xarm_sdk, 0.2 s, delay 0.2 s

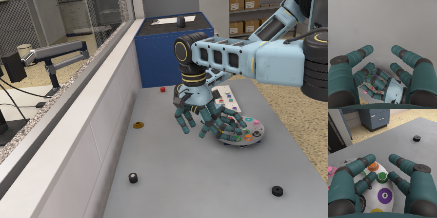R 375 56 58, -73 56 -39, 61 79 -1, 21, tips 19 -19 131, 19 18 131, -19 19 131, -19 -19 131. L 507 154 145, 0 1 -100, 84 -54 0, 30, tips 18 23 131, 19 -23 131, -19 -22 131, -19 23 131. Base. Camera 540 767 531, 7 -88 -46, -99 -2 -11
right.set_servo_cartesian([375.5, 56.4, 57.9, -178.9, -66.9, 141.2])
right.set_gripper_position(160)
right.move_thumb(18.6, -18.9, 131.3)
right.move_index(18.6, 18.4, 131.3)
right.move_middle(-18.6, 18.8, 130.9)
right.move_ring(-18.6, -18.7, 131.0)
left.set_servo_cartesian([506.6, 153.9, 144.6, -179.8, -0.6, 57.0])
left.set_gripper_position(227)
left.move_thumb(18.5, 22.8, 131.0)
left.move_index(18.6, -23.2, 131.0)
left.move_middle(-18.6, -22.4, 131.2)
left.move_ring(-18.6, 23.2, 131.0)
base.move(0.0, 0.0, 0.0)

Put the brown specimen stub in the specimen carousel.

right.set_servo_cartesian([375.3, 9.7, 93.1, -180.4, -67.0, 139.8])
right.move_thumb(18.6, -19.0, 131.3)
right.move_index(18.6, 18.2, 131.3)
right.move_middle(-18.6, 18.3, 130.9)
right.move_ring(-18.6, -18.4, 131.0)
left.set_servo_cartesian([506.6, 154.0, 144.6, -179.7, -0.7, 57.0])
left.set_gripper_position(225)
left.move_thumb(18.5, 23.2, 131.0)
left.move_index(18.6, -23.6, 131.2)
left.move_middle(-18.6, -22.6, 130.8)
left.move_ring(-18.6, 23.6, 131.0)
base.move(-0.1, 0.0, 0.0)
